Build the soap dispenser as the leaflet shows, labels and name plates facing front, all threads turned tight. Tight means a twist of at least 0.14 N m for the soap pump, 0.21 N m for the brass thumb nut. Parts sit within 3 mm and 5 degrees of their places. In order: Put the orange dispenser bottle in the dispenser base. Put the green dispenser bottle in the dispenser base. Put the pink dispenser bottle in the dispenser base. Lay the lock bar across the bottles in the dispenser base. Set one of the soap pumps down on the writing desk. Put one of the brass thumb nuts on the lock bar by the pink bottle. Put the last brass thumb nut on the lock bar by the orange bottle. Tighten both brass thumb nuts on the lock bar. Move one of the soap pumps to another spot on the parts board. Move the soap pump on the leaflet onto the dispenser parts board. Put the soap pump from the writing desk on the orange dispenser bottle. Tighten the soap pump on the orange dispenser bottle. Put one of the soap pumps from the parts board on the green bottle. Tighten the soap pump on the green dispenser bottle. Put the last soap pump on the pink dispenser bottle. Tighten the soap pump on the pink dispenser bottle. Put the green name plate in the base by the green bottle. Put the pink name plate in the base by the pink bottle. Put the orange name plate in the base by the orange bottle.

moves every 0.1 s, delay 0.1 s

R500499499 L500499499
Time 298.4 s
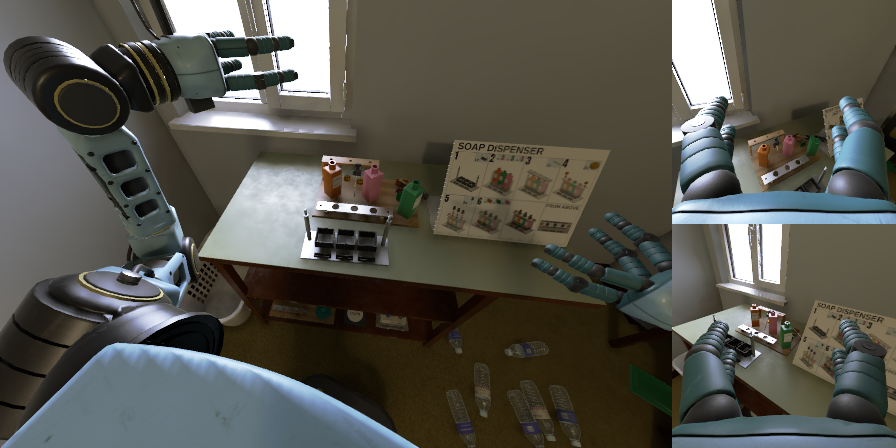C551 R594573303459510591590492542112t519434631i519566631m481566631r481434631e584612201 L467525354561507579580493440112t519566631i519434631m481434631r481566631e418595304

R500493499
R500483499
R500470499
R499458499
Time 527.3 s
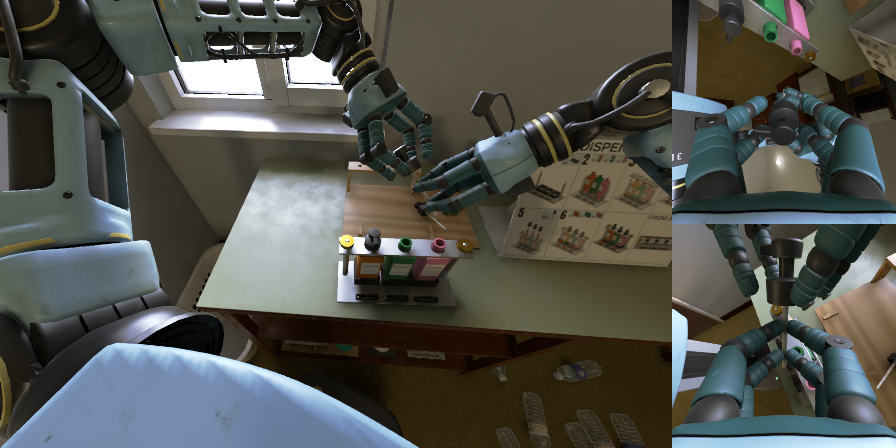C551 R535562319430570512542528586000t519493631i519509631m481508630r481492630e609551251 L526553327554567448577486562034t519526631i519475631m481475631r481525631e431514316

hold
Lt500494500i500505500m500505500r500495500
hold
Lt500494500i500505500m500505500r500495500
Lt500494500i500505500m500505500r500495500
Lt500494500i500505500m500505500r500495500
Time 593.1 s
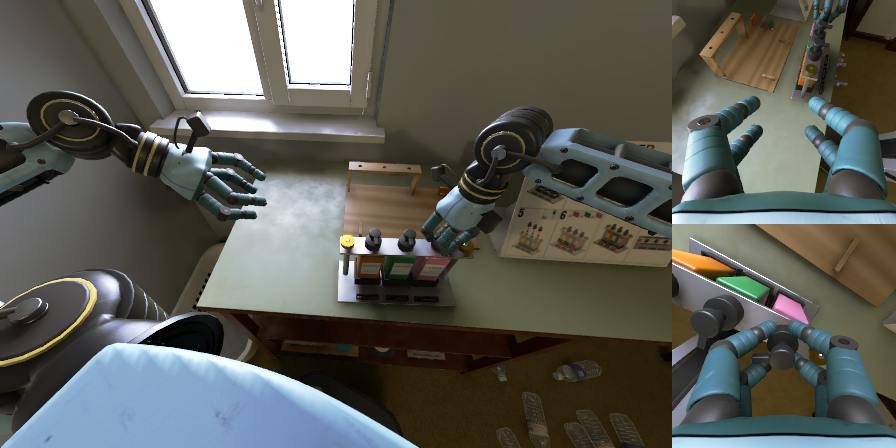C551 R552592317497600501594503533010t519486630i519512630m481507630r481491629e602537258 L461569326575564517523499403049t518533631i519468631m481467631r481533631e380544251

R499500498500564500500
R499500498500564500500
R499500499500563500500
R499500499500563500500
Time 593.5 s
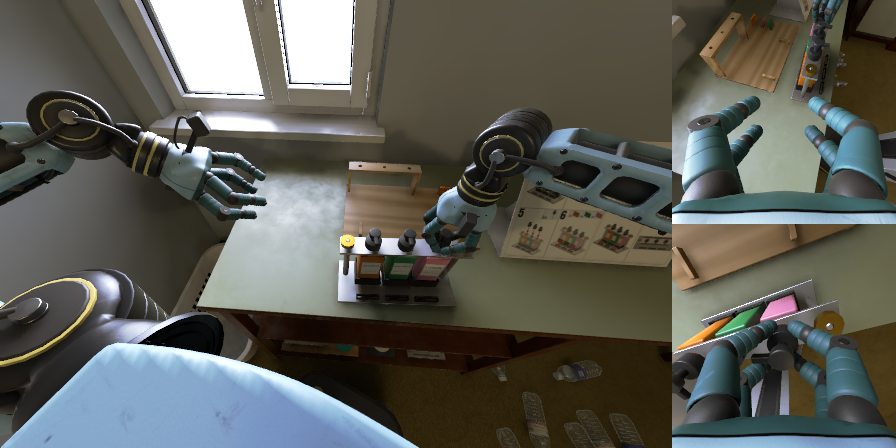C551 R551593317498600503590503456010t519486630i519512630m481507629r481491629e602534257 L461569326575564517523499403049t518533631i519468631m481467631r481533631e380544251

R499500499500563500500
R499500499500563500500e494490502
R499500500500563500500
R499500500500564500500
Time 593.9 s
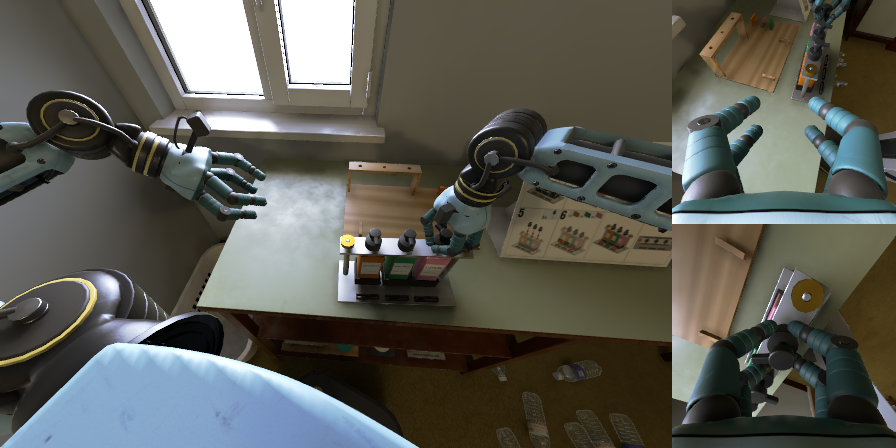C551 R551593317501600503533503406010t519486630i519512630m481507629r481491629e600531258 L461569326575564517523499403049t518533631i519468631m481467631r481533631e380544251

R500500500500564499500
R500500500500563500500
R500500500500563500500t499513495i501477488m501487494r501515493
R500500500500563500500i501477488m501487494r501515493e492490502
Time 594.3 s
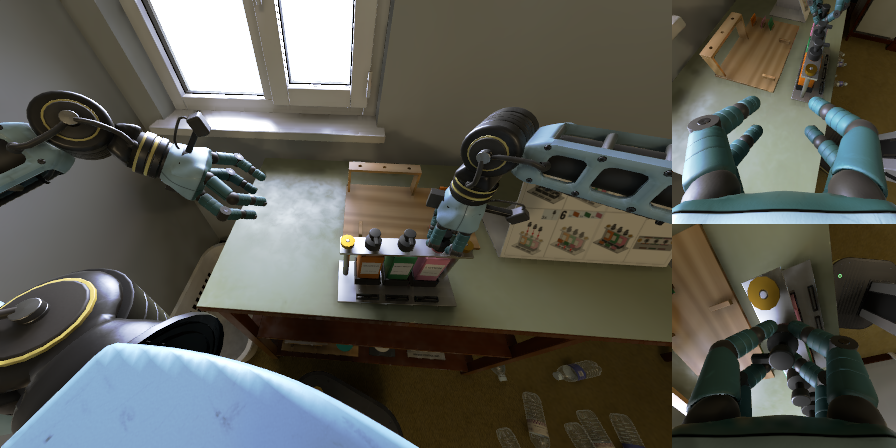C551 R551593318503600501456503410010t519486630i519512630m481507629r481491629e598528259 L461569326575564517523499403049t518533631i519468631m481467631r481533631e380544251

R501500500500563500500i501477488m501487494r501515493
R501500500500563500500i501478488m501487494r501515493
R501500500500563500500i501478488m501487494r501515493
R501500500500563500500i501477488m501487494r501514493
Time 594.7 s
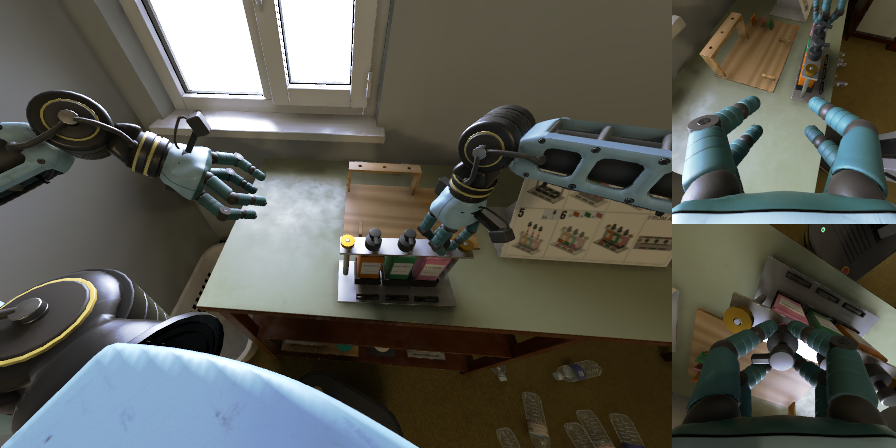C551 R551593318503600499405503468010t519486630i519512630m481507629r481491629e596525259 L461569326575564517523499403049t518533631i519468631m481467631r481533631e380544251

R502500500500563500500i501477488m501487493r501514493
R502500499500552500500i501477488m501487493r501514493
R501500499500531500500i501477488m501487494r501514493
Ri501477488m501487494r501514493
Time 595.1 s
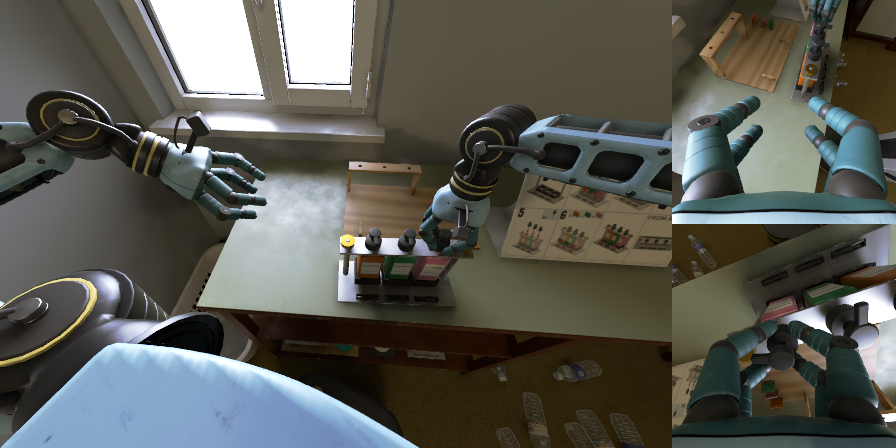C551 R551593318502600497409503541010t519486630i519512630m481506629r481491629e594523259 L461569326575564517523499403049t518533631i519468631m481467631r481533631e380544251

Rt499511496i501480490m502491496r502511495
Rt499509497i502484492m502494497r502508497
Ri502484492m502494497r502508497
R501499498501500500500t500505498i501491496m501496498r501504498
R501497498503500500500t500501500i500499500m500499500r500501500
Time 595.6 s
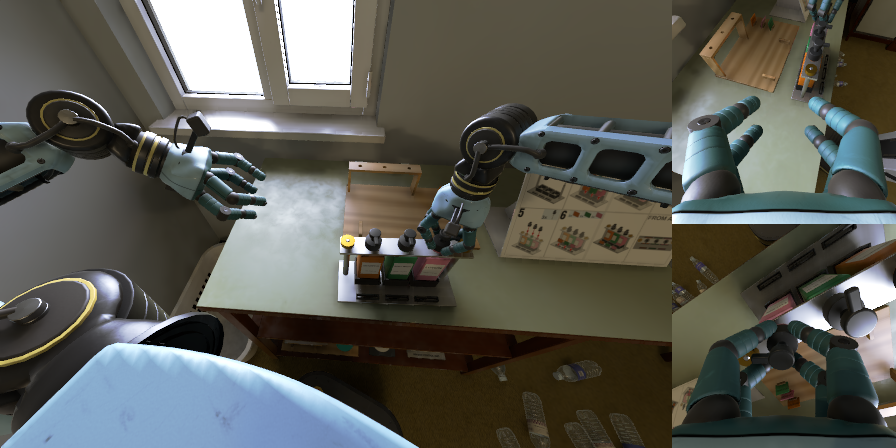C551 R551593318501600497414503551010t519485630i519512630m481507630r481490630e594522259 L461569326575564517523499403049t518533631i519468631m481467631r481533631e380544251

R501490497503498500500t500498500i500502500m500502500r500498500
R501478498502494500500t500496500i500503500m500503500r500497500
R501469498501493500500t500494500i500506500m500511500r500493500
R500467498t500494500i500506500m500512500r500492500
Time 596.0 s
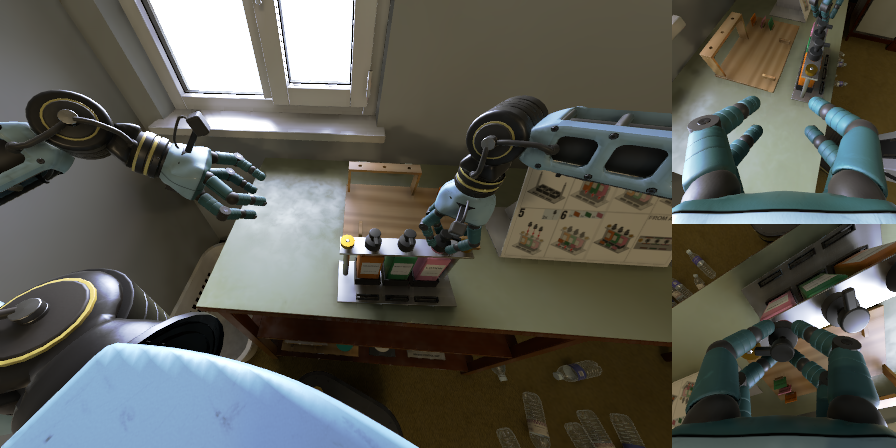C551 R551588318501600500412501547017t519482631i519515631m481510630r481487630e595521257 L461569326575564517523499403049t518533631i519468631m481467631r481533631e380544251

R500475498500485500500t499498501m500510501r500493501
R501485499500464500500t499500500
R501494500499444500500
R501499499500435500500
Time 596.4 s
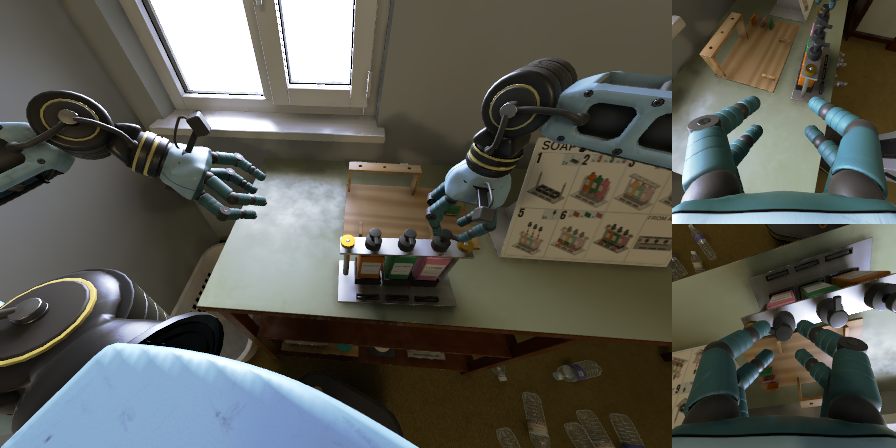C551 R551580318501600500402501521026t518479631i519521631m481521631r481480631e595519256 L461569326575564517523499403049t518533631i519468631m481467631r481533631e380544251

R500500499500432500500r500499500e505509502
R500500498500431500500
R500499498500431500500
R501499499500431500500
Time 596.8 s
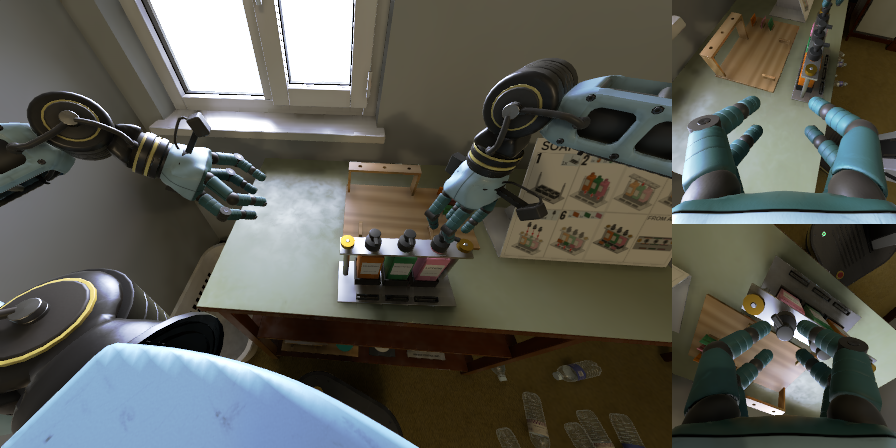C551 R551580318501600501420501440026t518479631i519521631m481522631r481479631e597522256 L461570326575564517523499403049t518533631i519468631m481467631r481533631e380544251

R501500499500432500500
R501500499501432500500
R500500498501432500500
R500500498500431500500
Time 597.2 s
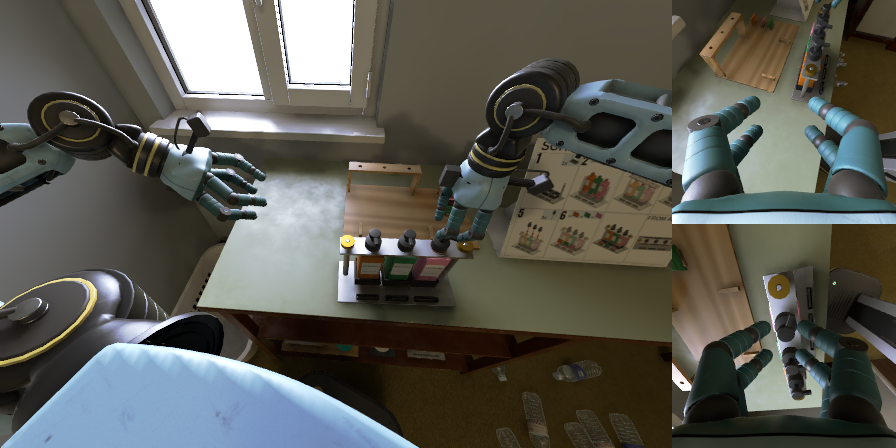C551 R551580318500600501492501400026t518479631i519521631m481522631r481479631e599527257 L461570326575564517523499403049t518533631i519468631m481467631r481533631e380543251

R501500499500431500500e501507502
R501500499500431500500
R501499499501432500500
R500499498500432500500
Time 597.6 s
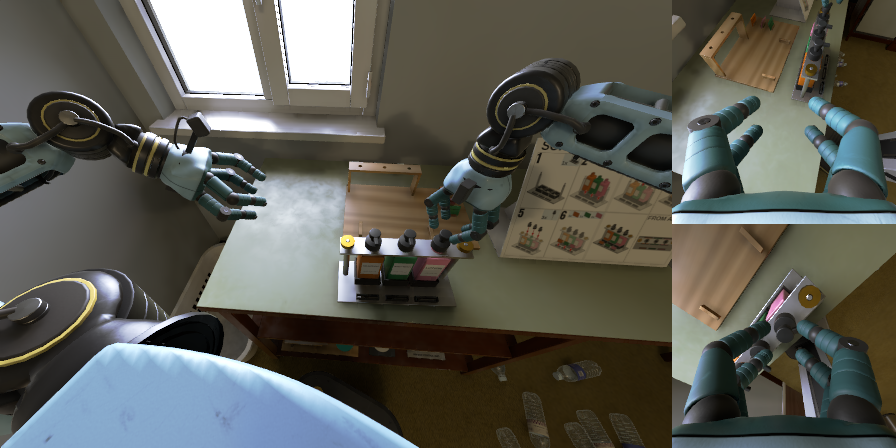C551 R551580318499600500570501429026t518479631i519521631m481522631r481479631e600530258 L461570326575564517523499403049t518533631i519468631m481467631r481533631e380543251

R500500498500432500500
R500500499500431500500
R501500499500431500500
R501499499500431500500
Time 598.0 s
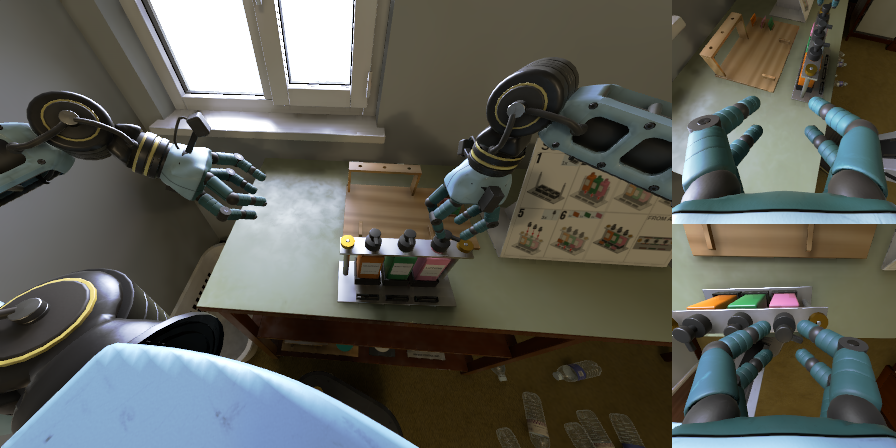C551 R551580318499600500600501507026t518479631i519521631m481522631r481479631e600533259 L461570326575564517523499403049t518533631i519468631m481467631r481533631e380544251

R500499499500431501500e499504502
R500500499500432501500
R500505499500444500500
R501514498500467500500
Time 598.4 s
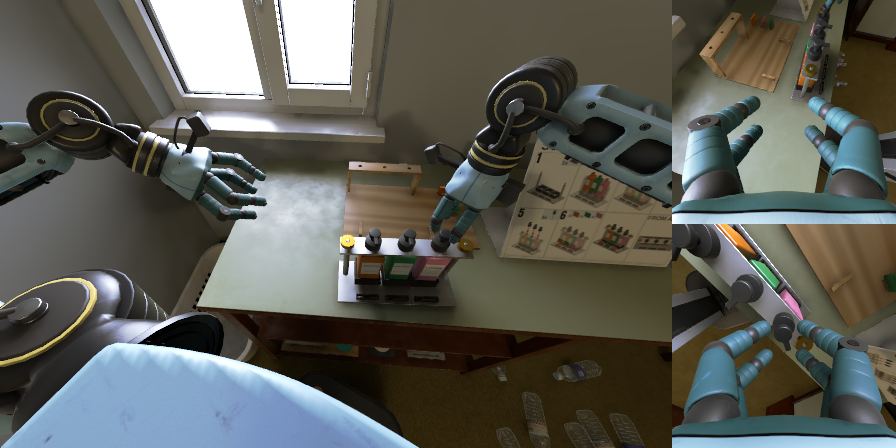C551 R551580318499600499561501579026t518479631i519521631m481522631r481479631e600535260 L461569326575564517523499403049t518533631i519468631m481467631r481533631e380543251

R501525498
R501533499
R500531499
R500519499
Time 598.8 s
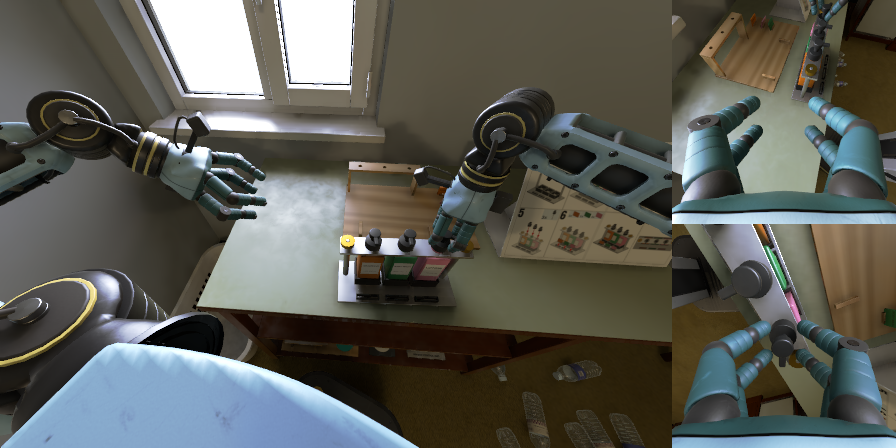C551 R551589318500600498545502589026t518479631i519521631m481522631r481479631e600539260 L461569326575564517523499403049t518533631i519468631m481467631r481533631e380544251

hold
hold
hold
Rt500504500i500496500m500495500r500504500
hold
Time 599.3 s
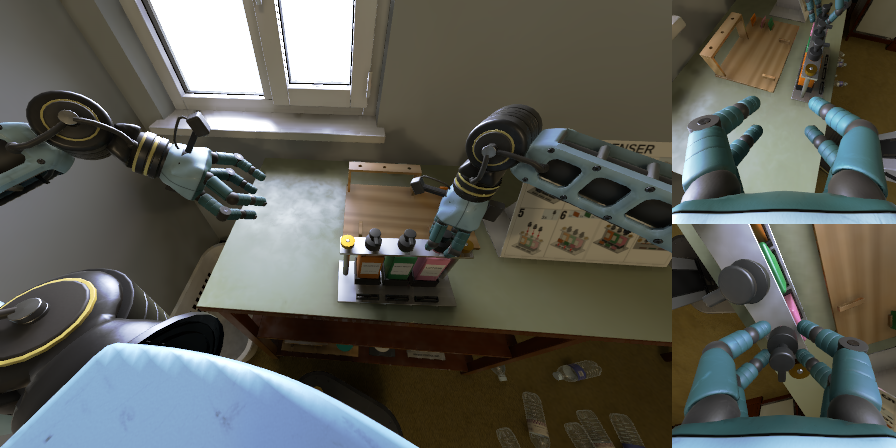C551 R551593318500600498545502589026t518479631i519521631m481522631r481479631e601542260 L461569326575564517523499403049t518533631i519468631m481467631r481533631e380544251

Rt500504500i500496500m500495500r500504500
Rt500504500i500496500m500495500r500504500
Rt500504500i500496500m500495500r500504500
Rt500504500i500496500m500495500r500504500
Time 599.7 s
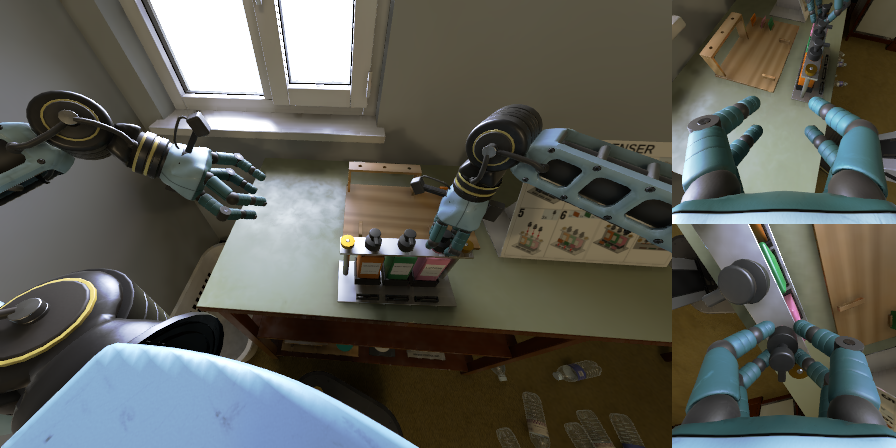C551 R551593318500600498545502589017t518484631i519517631m481516631r481483631e601542260 L461569326575564517523499403049t518533631i519468631m481467631r481533631e380544251

Rt500502500i500496500m500497500r500505500
Rt500499500i500496500m500500499r500499500
Rt500501500i500499500m500497499r500502500
Rt500507497i500492496m500488495r500510496
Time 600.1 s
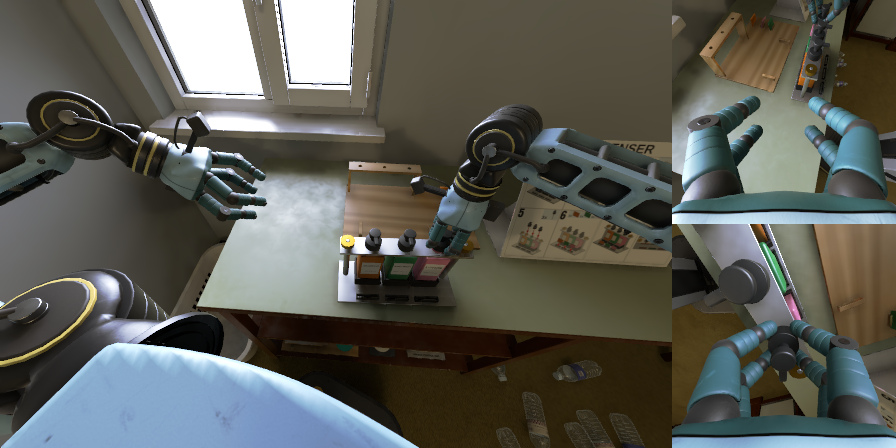C551 R551593318500600498545502589012t518485631i519513631m481514631r481484631e601541260 L461569326575564517523499403049t518533631i519468631m481467631r481533631e380544251

Rt500513495i500485493m500481492r500519492
Rt500513495i500482492m500480491r500520491
R501499498500503500500
R501499499500522500500
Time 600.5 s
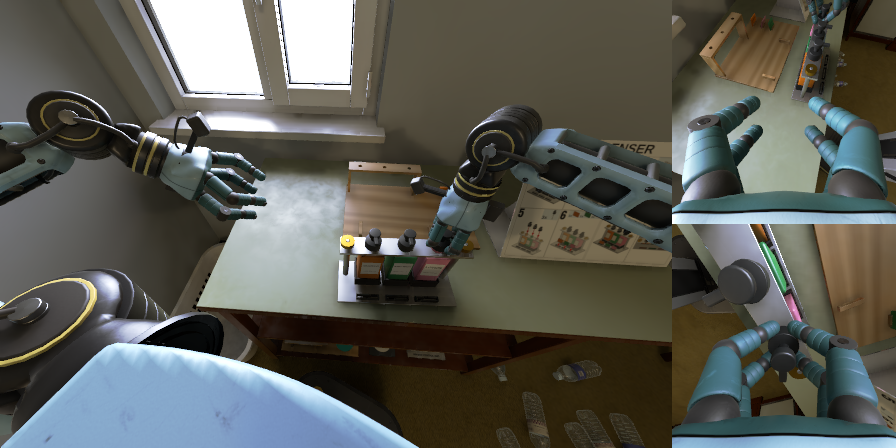C551 R551593318500600498545502589007t519488630i519511630m481512631r481487631e601542260 L461569326575564517523499403049t518533631i519468631m481467631r481533631e380544251

R501499499500543500500t500508496i500488494m500485493r500515493
R500499499501558500500
R500499498501563500500t500510496i500486493m500483492r500517492
R500499498500564500500t499511496i500483492m500480491r500519491e500494499
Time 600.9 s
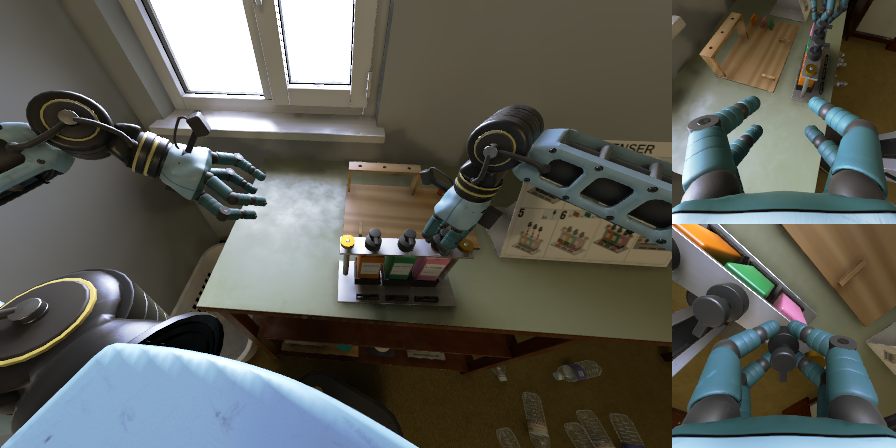C551 R551593318499600499584501555007t519488630i519511630m481512631r481487631e601541260 L461569326575564517523499403049t518533631i519468631m481467631r481533631e380544251

R500499499500564500500t499512495i500481491m500478490r500521490
R500500499500564500500m500479489r500521489
R500500499501564500500
R501499499501564500500
